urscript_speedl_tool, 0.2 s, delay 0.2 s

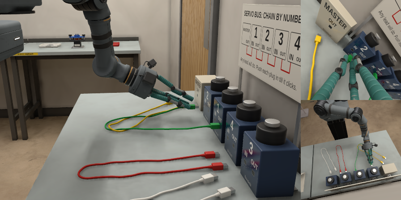R 122 333 1003, 89 45 6, 45 -89 3, 19. Base. Camera 1195, 0 31 95, 100 1 0

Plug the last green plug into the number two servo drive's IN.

speedl(in_tool([0.000, 0.003, 0.001, 0.00, 0.03, -0.03]), a=5)
rq_move(255)
set_base([0.000, 0.000, 0.00])
